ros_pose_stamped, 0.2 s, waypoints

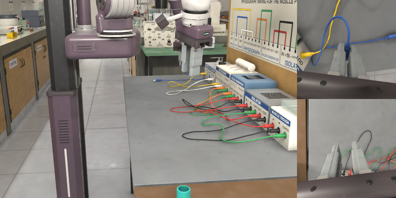R 253 -474 1047, -1 20 -98, -41 89 18, 24. L 420 493 890, 4 11 -99, -92 40 1, 11. Base. Camera 63 -1337 1217, 9 96 -28, 100 -9 -1
right_pose: {position: {x: 0.2533, y: -0.4744, z: 1.0468}, orientation: {x: -0.209, y: 0.973, z: 0.097, w: 0.015}}
right_gripper: {position: 0.0239}
left_pose: {position: {x: 0.4200, y: 0.4927, z: 0.8903}, orientation: {x: -0.547, y: 0.836, z: 0.035, w: 0.045}}
left_gripper: {position: 0.0109}
base: {forward: 0.0000, left: 0.0000, turn_left: 0.000}

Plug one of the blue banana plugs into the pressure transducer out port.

right_pose: {position: {x: 0.2535, y: -0.4744, z: 1.0471}, orientation: {x: -0.209, y: 0.973, z: 0.097, w: 0.016}}
left_pose: {position: {x: 0.4481, y: 0.4721, z: 0.8797}, orientation: {x: -0.370, y: 0.927, z: 0.022, w: 0.050}}
left_gripper: {position: 0.0000}
base: {forward: 0.0000, left: -0.0001, turn_left: 0.000}
